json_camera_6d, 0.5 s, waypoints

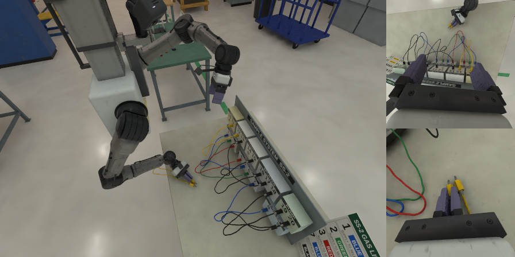R -21 296 1096, 72 69 -5, -62 61 -49, 6. L 95 -141 803, -22 84 50, -6 -52 85, 94. Base. Camera 1033, -6 -67 -74
{"right": {"position": [-0.021, 0.296, 1.096], "rotation": [0.309, -0.383, -0.871, -0.620, 0.613, -0.489], "gripper": 0.006}, "left": {"position": [0.095, -0.141, 0.803], "rotation": [-0.975, -0.153, -0.164, -0.061, -0.522, 0.851], "gripper": 0.094}, "base": [0.000, 0.000, 0.000]}

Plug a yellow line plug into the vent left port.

{"right": {"position": [-0.025, 0.281, 1.085], "rotation": [0.309, -0.382, -0.871, -0.620, 0.613, -0.489], "gripper": 0.000}, "left": {"position": [0.095, -0.141, 0.803], "rotation": [-0.975, -0.153, -0.163, -0.061, -0.521, 0.851], "gripper": 0.094}, "base": [0.000, 0.000, 0.001]}
